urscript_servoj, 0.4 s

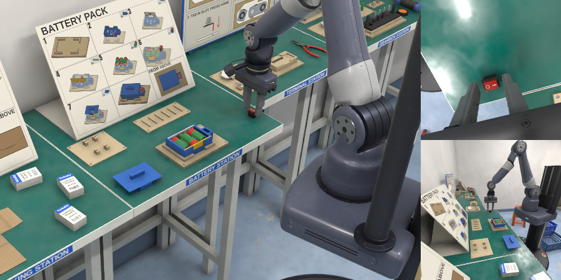R joints 23 35 104 0 41 -98, 410 -149 30, 0 0 -100, 97 -26 0, 34. Torso joints 455. Camera -287 1306 1081, 40 -70 -59, -85 -53 6
servoj([0.4045, 0.6047, 1.8212, -0.0002, 0.7174, -1.7157])
rq_move(177)
set_torso([0.455])

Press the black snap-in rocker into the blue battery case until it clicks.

servoj([0.4036, 0.6067, 1.8195, -0.0007, 0.7178, -1.7145])
rq_move(237)
